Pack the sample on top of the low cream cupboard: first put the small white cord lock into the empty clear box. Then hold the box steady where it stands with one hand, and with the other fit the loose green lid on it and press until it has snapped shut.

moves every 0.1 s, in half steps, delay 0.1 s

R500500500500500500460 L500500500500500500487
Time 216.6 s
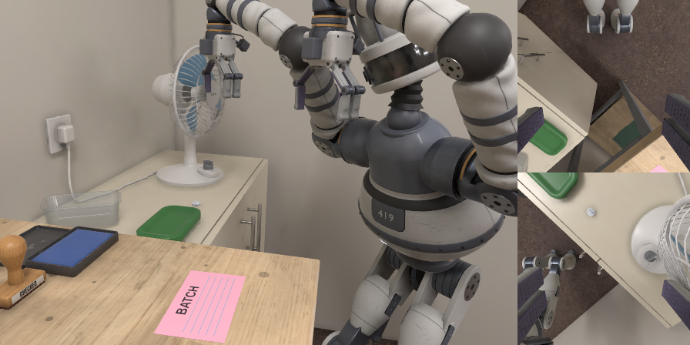C517 R474524507500600500445500584120e520494466 L529523434500600500555500416120e570493388

R501500496500502500460 L497506497504494501500
R501500489500504500460 L493514489511484501500
R502504483500508500500 L487526481519472503500
R498508478501510498500 L481534474529462507500
R489522472501520496460 L476540471533456508500
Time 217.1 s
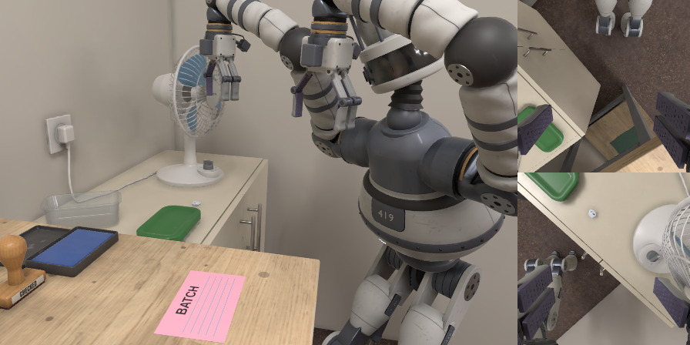C517 R474525504500600500449500586083e520495464 L526528432497599511567511427107e571496380

R474538465500530494462 L475542469533452508500e520548418
R465552460500540494500 L474542472533452508500e519554423
R462556458500544492500 L475542474535452507500
R464558458500544492500 L475542474535454507500
R465562461500544494500e482526488 L473542476535454507500
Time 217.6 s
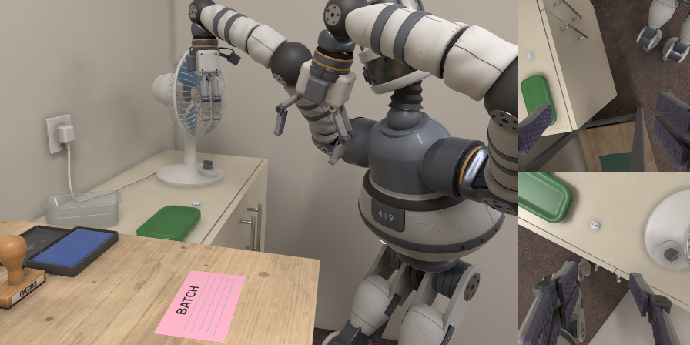C517 R467536495507600500478502598045e514504459 L520538425481592534588532465107e578507362

R468568465502540493500e494516491 L471540476533454508500
R474572470500536494500e496512493 L472540478533454508500
R479574476501530496500e496512493 L472540478533454508500
R485576483499526498500 L470542481533452508500
R491580490499522498500 L468542481533452508500
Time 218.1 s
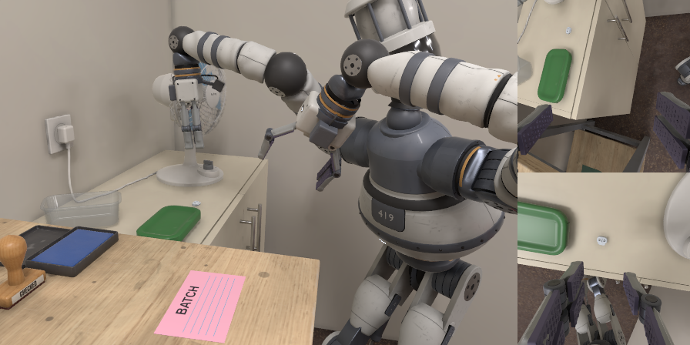C517 R460553488512599498507501600045e512508457 L513548420459578546590541511107e588517351

R497582495499518498500e496516491 L469542483533452508500
R498582499501514498500 L469540483533452508500
R501580502501512498500 L469540485535452507500
R501568502502510499500 L467540486534452510500
R500552500500508500500 L466542488534454510500
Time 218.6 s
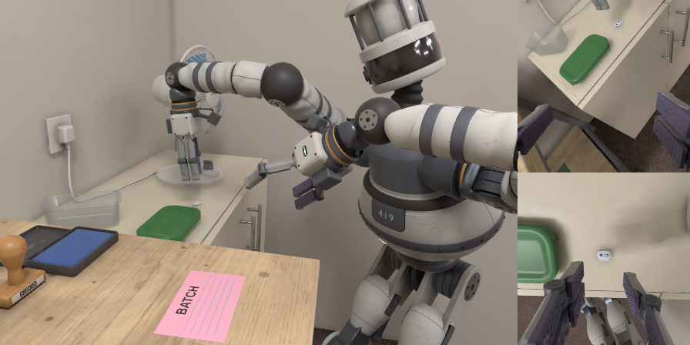C517 R460573488514599497519500598045e510513455 L505558416435562545574537556107e594522346

R502532499 L468542490533454508500
L466544490533454508500
L465542493533452508500
L463540493534452510500
L461538494534450510500
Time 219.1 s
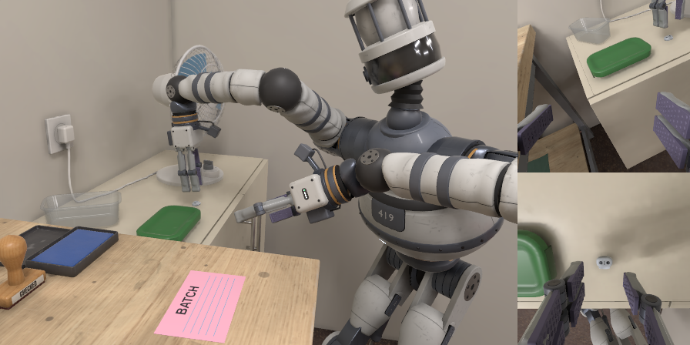C517 R460577488514599497521500598045e510515454 L498569414417546531544520587107e588536344

L461540494532450510500
L466534494530456511500
L472528495525462510500
L480518495516474506500
hold
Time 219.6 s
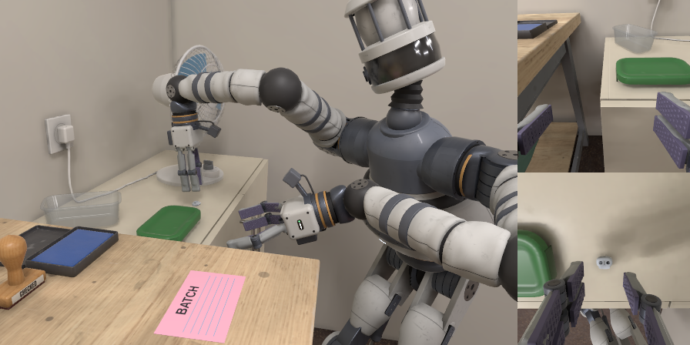C517 R460577488514599497521500598045e510515454 L491576413407535512513500599107e578555348

hold
hold
hold
Re503480512
Re507456525
R500500500e510438539
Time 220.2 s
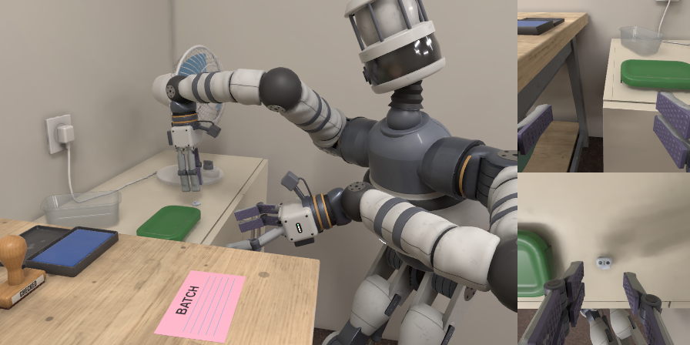C517 R460577488514599497521500598045e510511456 L490577413407535510511500599107e578556348

Re512436545
Re509440551
Re508446554
R500504500501500502500e506462540
R500512500501500504500
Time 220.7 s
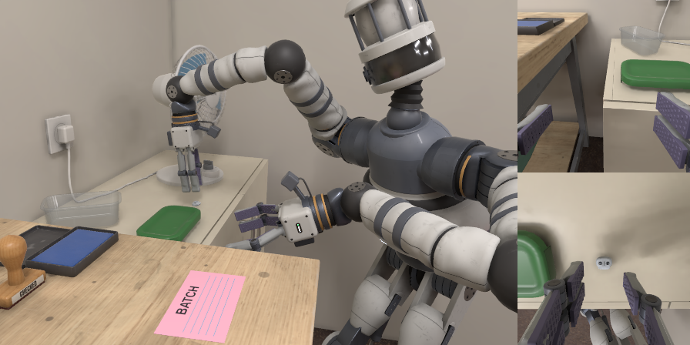C517 R460577488513599497521500598045e512498467 L490577413407535510511500599107e578556348

R502526499502502508500
R502538499503502510500
R502542501503500510500
R501536502
R502528499
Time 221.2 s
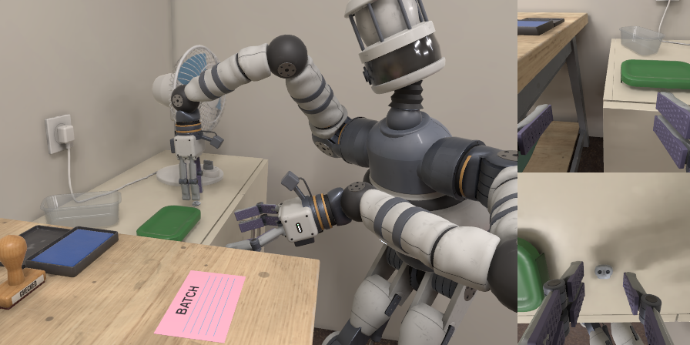C517 R460585488508600499522500598045e513499466 L490577413407535510511500599107e578556348

R502524499
R500516500
hold
hold
R500502500500500500473
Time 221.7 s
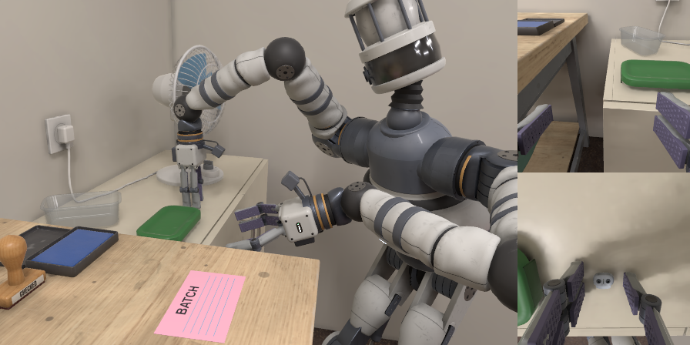C517 R461588488507600498521500598045e512500466 L490577413407535510511500599107e578556348

hold
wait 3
R500502500
hold
R500502500500500500493
R500502500500500500504
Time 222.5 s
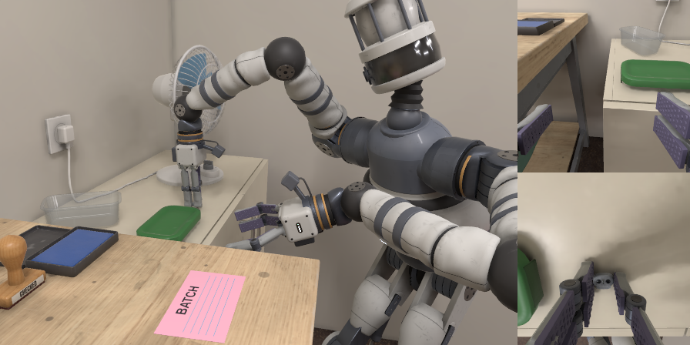C517 R461588488507600498522500598023e512500466 L490577413407535510511500599107e578556348

hold
hold
hold
hold
hold
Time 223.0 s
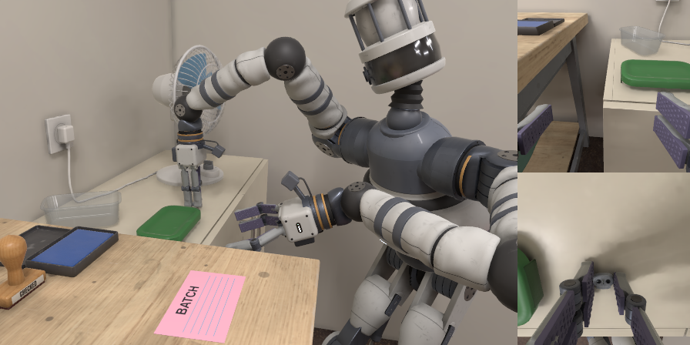C517 R461588488507600498522500598023e512500466 L490577413407535510511500599107e578556348

R500490500500502500500
R498474499500506500500
R485450491497516505500
R470438481494528510500
R448442466489540513500e505498497
R428456453486550516500
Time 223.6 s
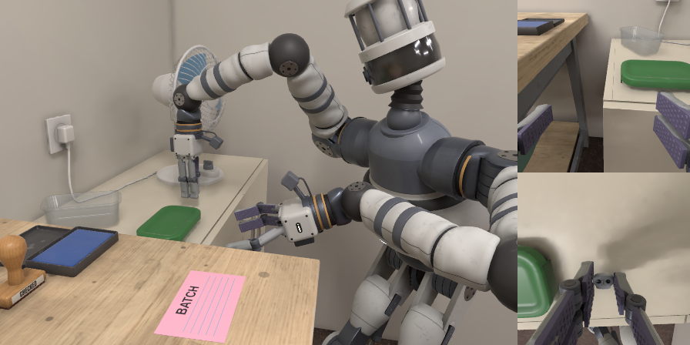C517 R457579485502600495534504594023e515497466 L490577413407535510511500599107e578555348

R414466446484554519500
R411470444485556521500
R414472446485556522500
R412472446483558523500
R407474444483558523500e481532484
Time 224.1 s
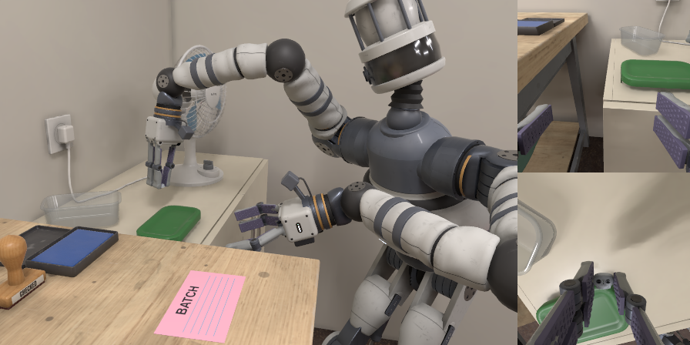C517 R437571473483598487569521569023e511502464 L490577413407535510511500599107e578555349

R404480442485554521500e475542484
R406492442486548518500
R411502444488538518500
R431506458491526513500
R453506471494516510500
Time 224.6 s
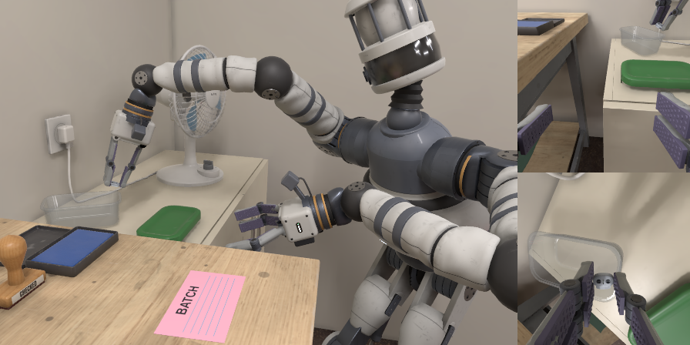C517 R416568460465593487586537535023e503513462 L490577413407535510511500599107e578555348

R476504486
hold
hold
hold
R496508499
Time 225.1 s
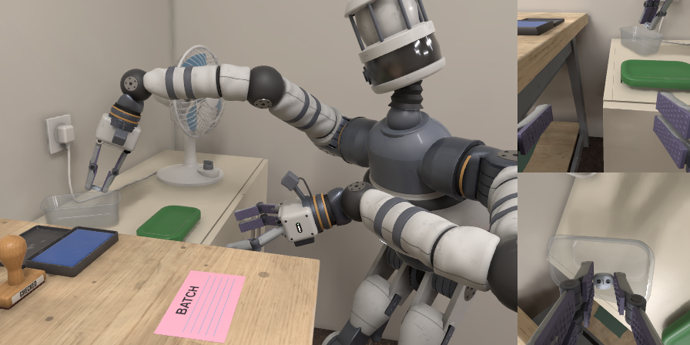C517 R412569457462591487586541530023e501514463 L490577413407535510511500599107e578556348

R491518496
R486530495
R484538494498500501500
R484540494
R482542494
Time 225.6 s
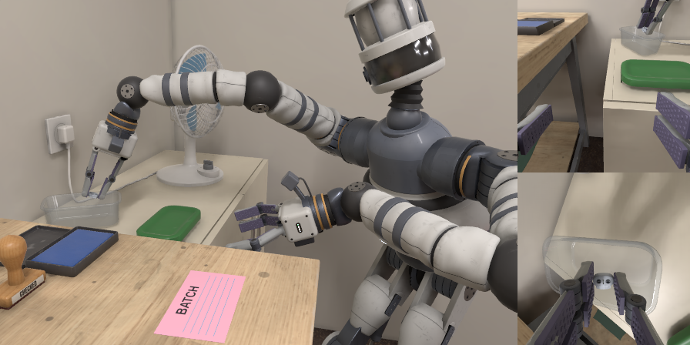C517 R409574456462591487587540530023e498519464 L490577413407535510511500599107e578556348

R482540494
R484540494
R486534495
R489526497500500500511
R493516498
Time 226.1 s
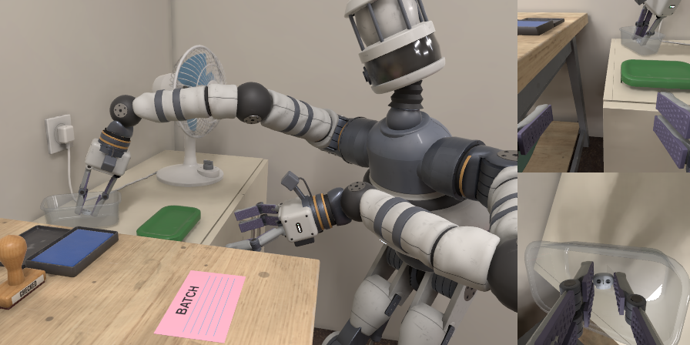C517 R405583454462591487586541529023e494525465 L490577413407535510511500599107e578555348

hold
hold
hold
hold
hold
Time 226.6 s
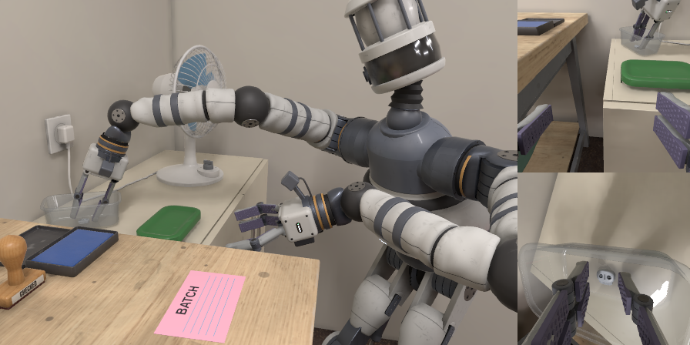C517 R405585454462591487587540530034e494525465 L490577413407535510511500599107e578556348

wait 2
R501502502e499484513
Re498472523
Re492468533
Re491470537
Re489476538
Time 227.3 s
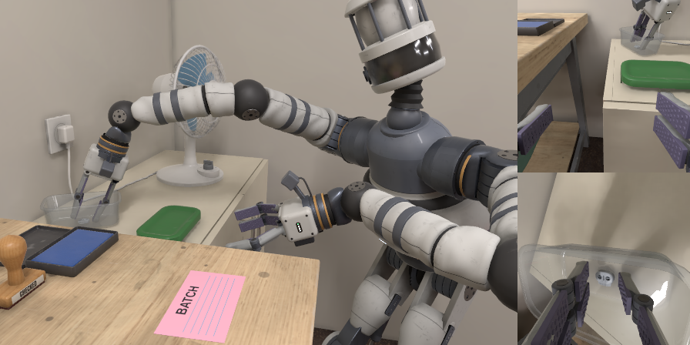C517 R405585455462591487587540530034e492520471 L490577413407535510511500599107e578556348

Re489478538
Re489484538
Re489488538
R500500500e487492538
R502490499e496486532
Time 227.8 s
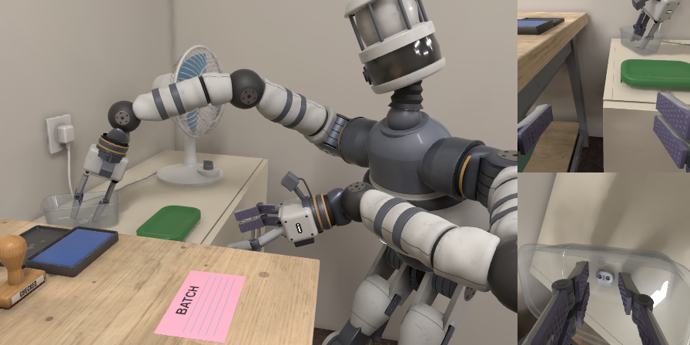C517 R405585454462591487587540529034e490516480 L490577413407535510511500599107e578556348

R507484502
R517474502500506500500
R525468500500512500500
R533474491500524500500
R539486484502534499500
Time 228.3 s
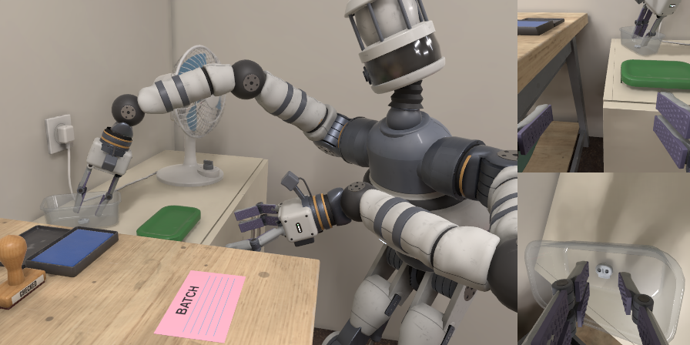C517 R408580454461591488588541525034e494509480 L490577413407535510511500599107e578555348

R538498478502536499500
R533500477502532499500 L500500500
R529502478500526500500
R527502476500524500500
R525500477500520500500
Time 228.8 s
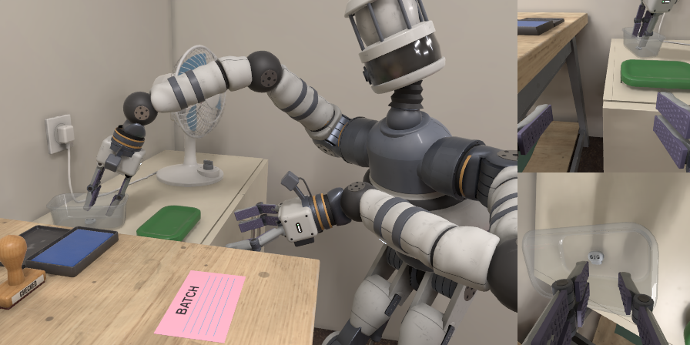C517 R416579450459591499591541501034e502507469 L490577413407535510511500599107e578556349

R522500482500518500500e515500479
R518492489500512500500
R513480495
R514456498
R521438501
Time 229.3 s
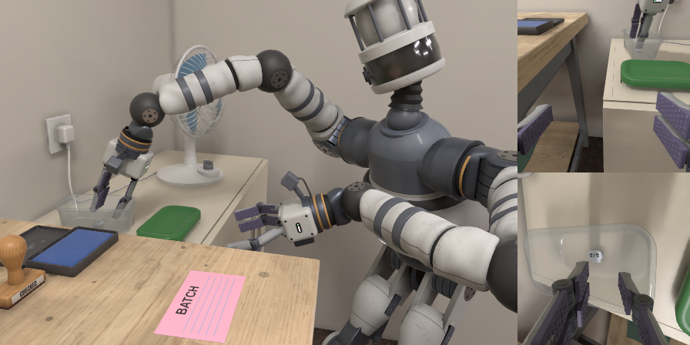C517 R421577446459591504591542491034e506505466 L490577413407535510511500599107e578556348

R523436502
R519452501
R510474499
R504490499
hold
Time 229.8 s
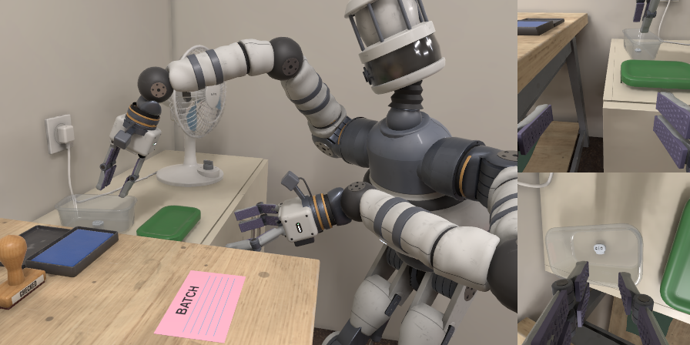C517 R425565447459591504591542492034e511499467 L490577413407535510511500599107e578556348

hold
hold
R509502502505502495540
R524506504509504487540
R546514509517510477540
R565520512523514467540
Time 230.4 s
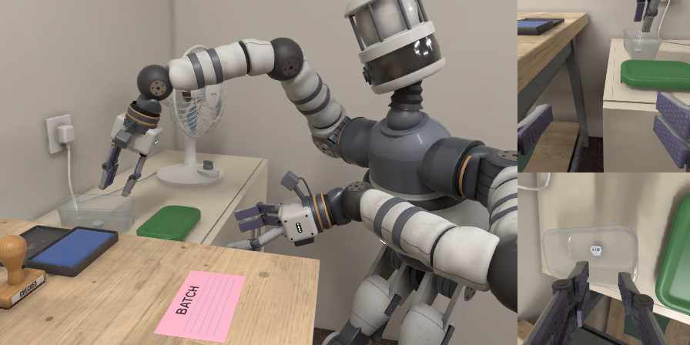C517 R428566447463593508592537492034e511501466 L490577413407535510511500599107e578556348

R578524515529516461540
R585524515531516459540
R583524516531518459540
R578522515529516459540
R561516513523514469538
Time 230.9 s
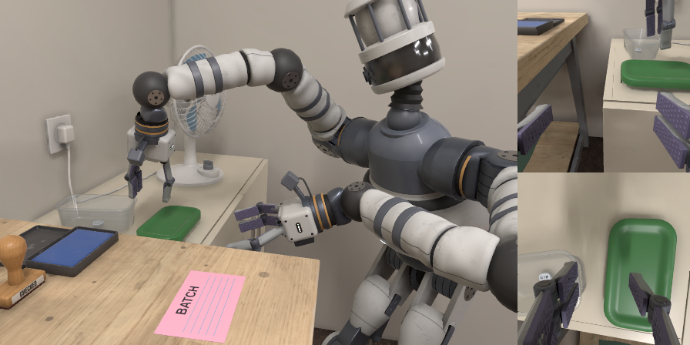C517 R446571451495594533598511484074e509508460 L490577413407535510511500599107e578556349

R541510508515508478500
R522506505509506487500
hold
hold
hold
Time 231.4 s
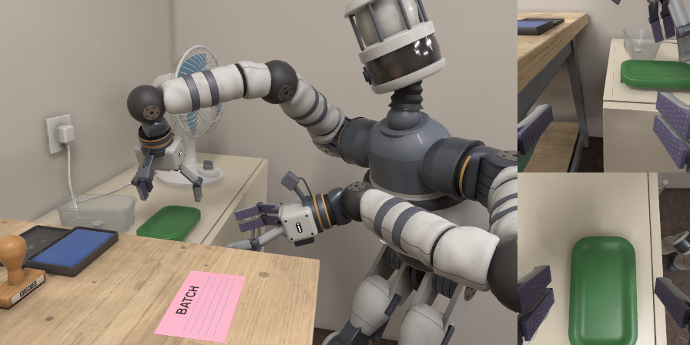C517 R453573452509590542598499479109e507512458 L490577413407535510511500599107e578556348

hold
hold
R500510500
R501522502499498502500
R502538501
R502544499
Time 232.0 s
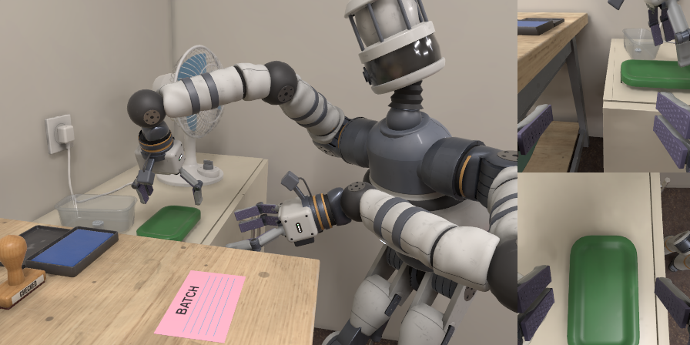C517 R453577452508591541598500480109e508512458 L490577413407535510511500599107e578556348

R499548498
R500548500
R500544500
R500534500
R500518500
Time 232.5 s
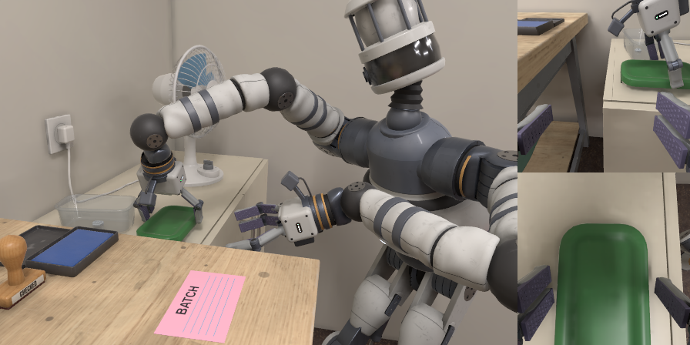C517 R454587452508591541598500480109e507516456 L490577413407535510511500599107e578556348

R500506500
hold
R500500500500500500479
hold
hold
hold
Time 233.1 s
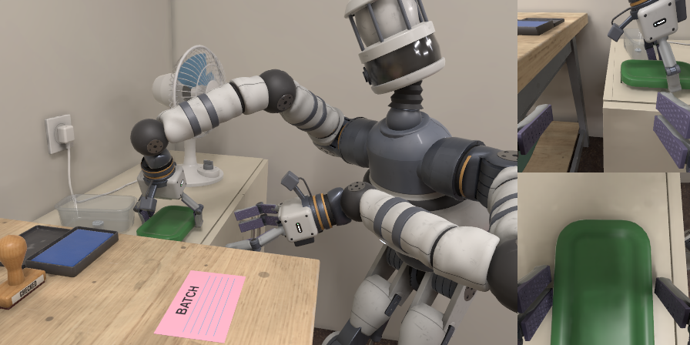C517 R454588452508591541598500480101e507516456 L490577413407535510511500599107e578556348

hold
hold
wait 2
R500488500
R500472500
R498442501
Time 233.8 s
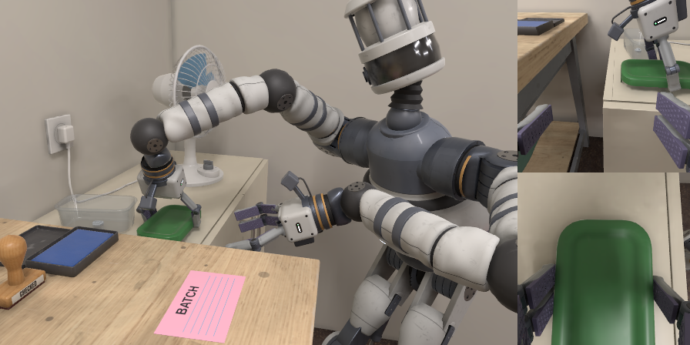C517 R454586452508591541598500480097e507515456 L490577413407535510511500599107e578556348

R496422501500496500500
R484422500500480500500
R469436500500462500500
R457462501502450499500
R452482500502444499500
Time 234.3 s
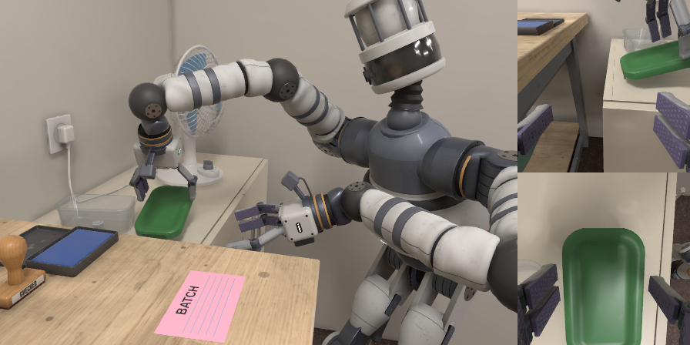C517 R448570452500591542600500500098e508510459 L490577413407535510511500599107e578556348

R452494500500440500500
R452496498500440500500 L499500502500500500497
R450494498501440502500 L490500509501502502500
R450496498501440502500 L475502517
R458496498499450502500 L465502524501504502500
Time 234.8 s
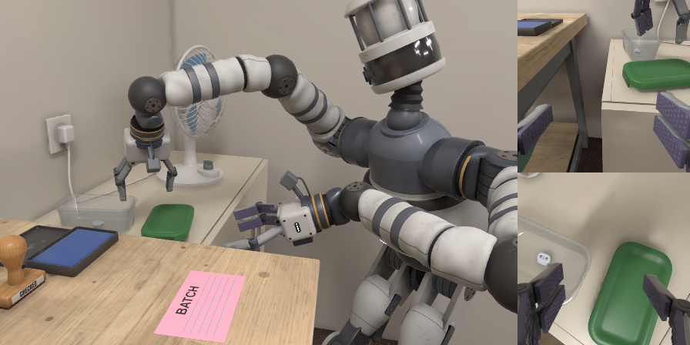C517 R437569452480591537588500548088e508508461 L488577414407534511512500599107e576556350

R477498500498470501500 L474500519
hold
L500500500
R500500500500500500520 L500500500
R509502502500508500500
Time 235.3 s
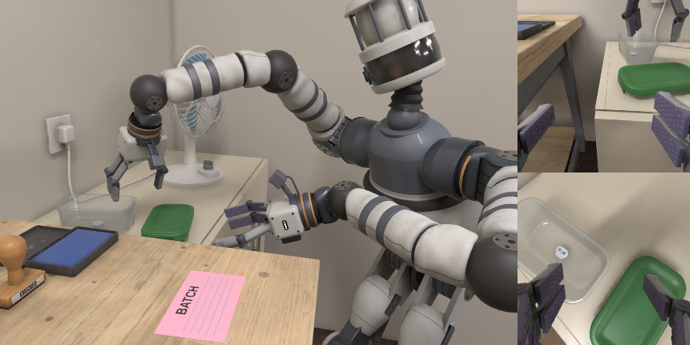C517 R434569452475591534581500559088e508506463 L485577416407534512513500599104e573556351

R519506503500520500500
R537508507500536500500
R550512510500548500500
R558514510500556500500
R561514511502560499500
